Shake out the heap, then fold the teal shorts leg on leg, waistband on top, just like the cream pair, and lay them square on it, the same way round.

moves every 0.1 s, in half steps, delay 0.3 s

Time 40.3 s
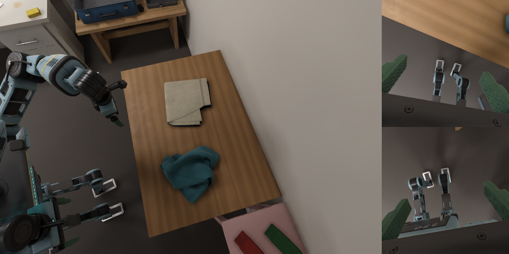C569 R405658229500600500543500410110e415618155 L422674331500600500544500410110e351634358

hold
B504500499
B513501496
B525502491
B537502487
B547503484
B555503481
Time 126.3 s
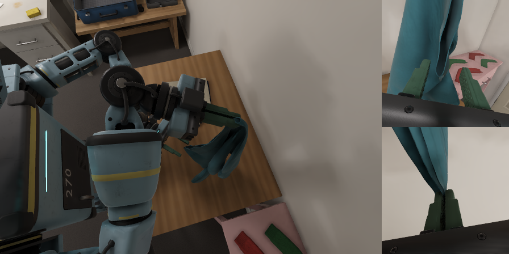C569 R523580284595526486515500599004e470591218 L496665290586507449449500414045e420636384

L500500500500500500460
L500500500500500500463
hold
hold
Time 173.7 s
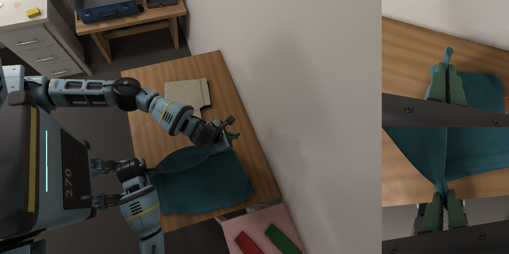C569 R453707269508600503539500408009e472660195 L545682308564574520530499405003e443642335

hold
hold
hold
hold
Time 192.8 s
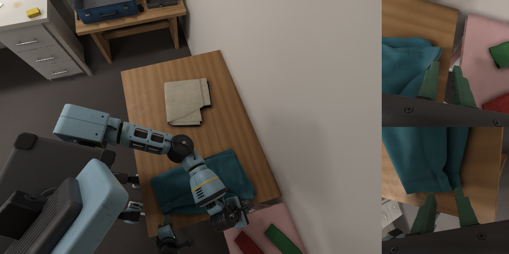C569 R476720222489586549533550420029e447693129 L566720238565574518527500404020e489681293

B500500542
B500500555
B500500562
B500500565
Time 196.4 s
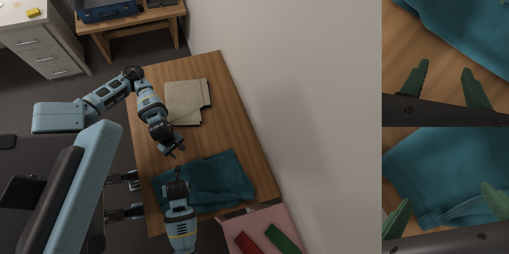C569 R483728255493600504598506521102e492685177 L483719296527593476422506437050e434676377

R503530495497484493500 L451506480503526507500
R503524495499488496500 L461506482503522507500
R503514496 L478504489501512504500
L495500497500502502503
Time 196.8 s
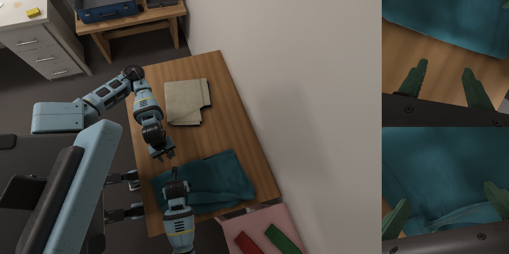C569 R484736253499600500594501535110e492687176 L469721290513595473409501459053e434676376

R500500500500500498500 L500500502
L502500502500500500500
L500500500
hold
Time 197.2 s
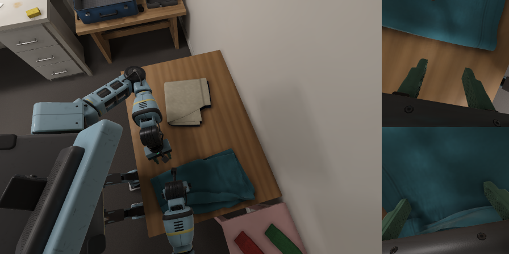C569 R484737253500600500593500536110e491687176 L467721289511596473408500462056e435676376

hold
R504500489 L499502496
R509500475 L498502491
R513500466 L494502489
R514500460 L493504486
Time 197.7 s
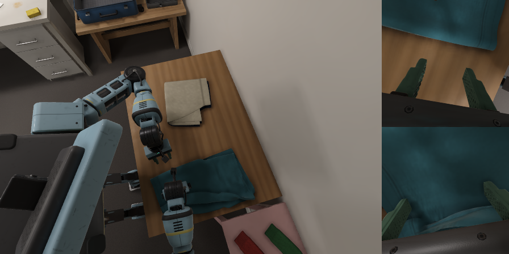C569 R484737253500600500593500536110e491687175 L467721289511596473407500462056e435677376

R517500457 L493506486
R518500453 L493504486
R518500451e491484453 L493504484
R519500449 L493504484
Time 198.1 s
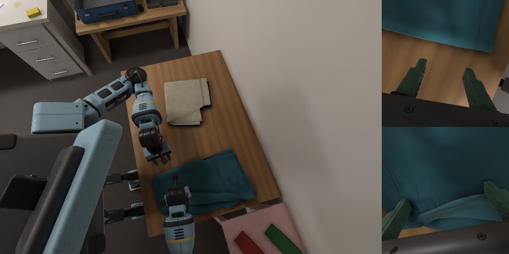C569 R487737245500600500593500536110e490686166 L466722286511596473407500462056e437678374

R521500449 L493504484
R518502451 L493506486
R518502451 L491506484
R518500451 L491504484
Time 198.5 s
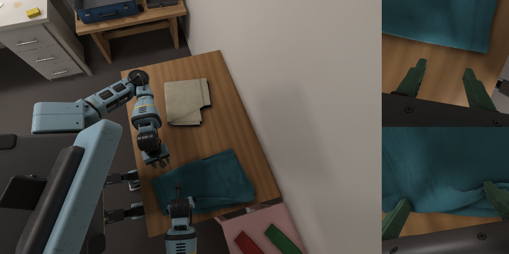C569 R491737234500600500593500536110e487683155 L464723283511596473407500462056e439679372

R519498449 L493504484
R519498447 L493504484
R514492452 L491504486
R506486460502500502491 L491506486
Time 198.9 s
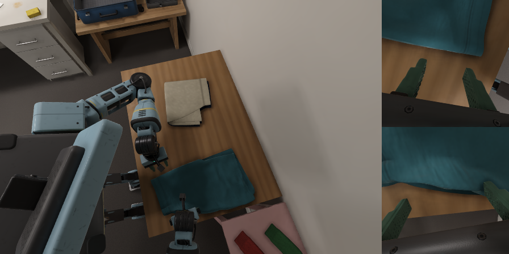C569 R496737222500600500593500536110e483680145 L462724279511596473407500462056e442681369

R495478474505500503500 L493506484
R487470485509500504486 L493504484
R482462490511500504500 L493504486
R477458491511500504496 L493504486
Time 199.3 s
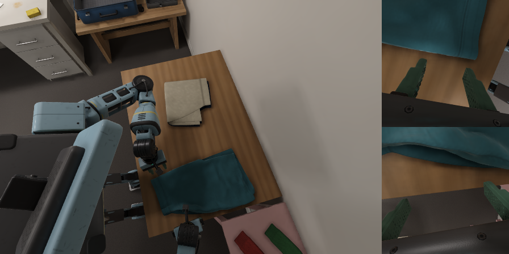C569 R498735213499600502593500536102e479677137 L461725276511596473407500462056e444683366

R477460491511500504500 L494504489
R481466492507500504500e486476477 L496502491
R491480496504500503500
hold
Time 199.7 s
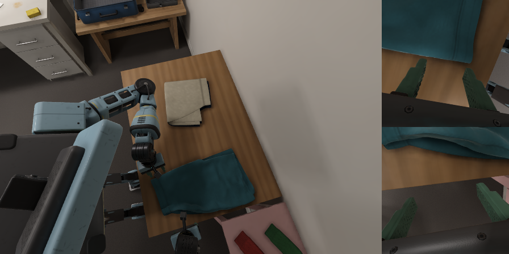C569 R493727211496599510593500537090e474673130 L459726273511596473407500462056e445685363

R500500500
hold
R497500504500500500494
R483502521502500498500 L497502495498498500500
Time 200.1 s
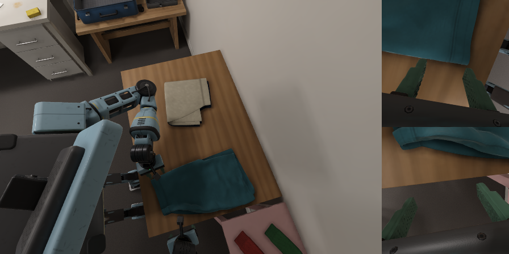C569 R491723210495599513593501537090e474671129 L459726273511596473407500462056e446685363

R467502540503498496492 L496502491498496498497
R454502554503496496500 L495504487501496496500
R450504561503496495490 L493508484501498496500
R448508563503496495500 L492512482501496496500
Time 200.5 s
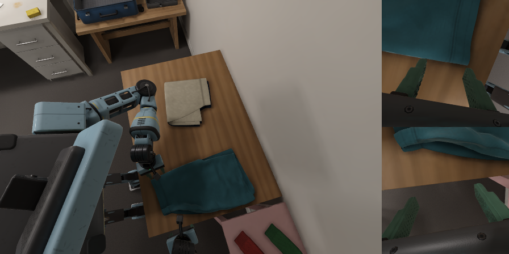C569 R489724213495599513593499537078e475672131 L458726272512596473408500461055e446686362

R447512558505494495490 L490516481499496494500
R451516547505494495500 L488520481499496494500
R460520537503496495496 L489522483501496494497
R468532528504498493500 L489526483502498492500
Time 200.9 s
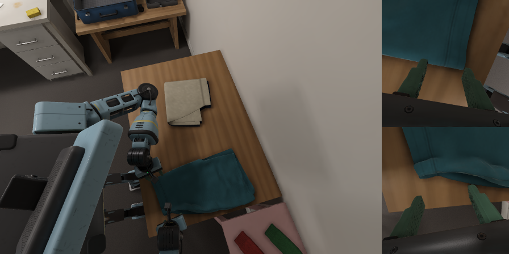C569 R478725226499599516592495540060e482678142 L457728268516595474409504459053e448689358

R476544519506498491500 L491528486502500490500
R481550510506498491500 L492530488502500492500e497516487
R487548505504500493500 L494526491502500492500e498512491
R493530503 L495516495
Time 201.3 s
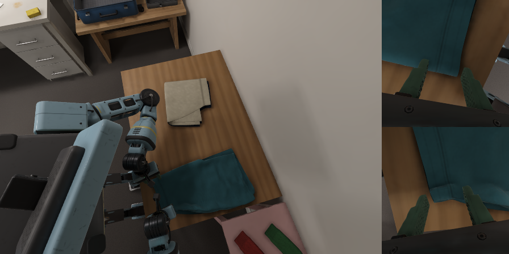C569 R469732234504598519590488542052e483686148 L454734264522594475410510457050e448694354

R498510500500500498497
R500500500500500500497
hold
hold
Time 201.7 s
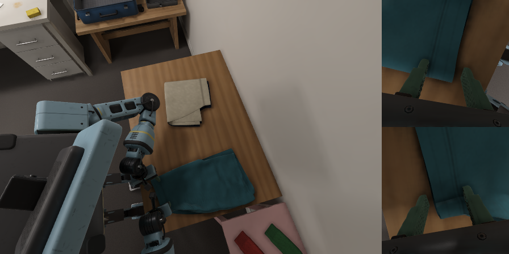C569 R467739235507597521589484542050e480690148 L453738263526594476411514457050e447696352

hold
R498504500 L500506500
R494512499 L500514500
R494514499 L500516498
R498510500 L500512498
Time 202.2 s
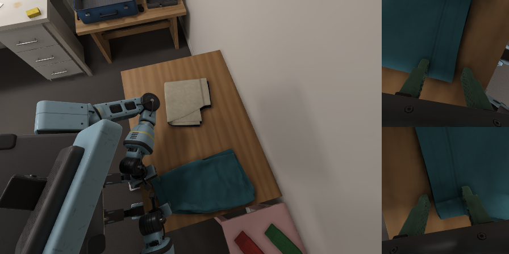C569 R467739235507597521589484542049e480690148 L453739263526594476411514458050e447696352

R500506500 L500508498
R500506502
R500504502500500500487 L500504498500500500486
R500502500
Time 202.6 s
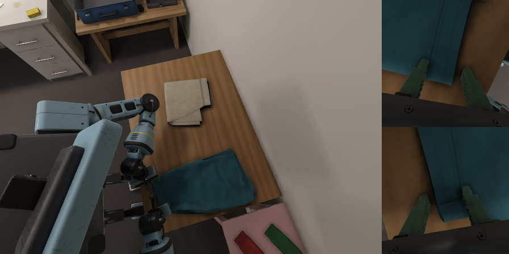C569 R467742235507597521589484542049e480691148 L453741263526594476411514457050e446697352

L500500500
R500502500 L502500500
R500504500500500500490 L502502500500500500490
R500504500500500500490 L502504498500500500490
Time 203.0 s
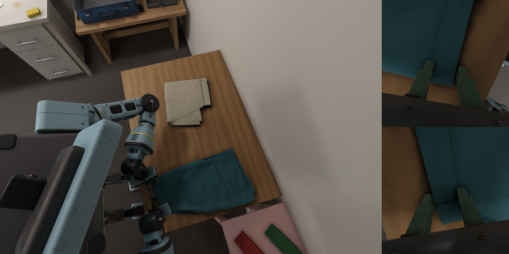C569 R467742235507597521589484542036e479691148 L453742263526594476411514457036e446698352

R500506500500500500496 L500506498500500500496
L500506498
L502506498
R500506500 L502506498
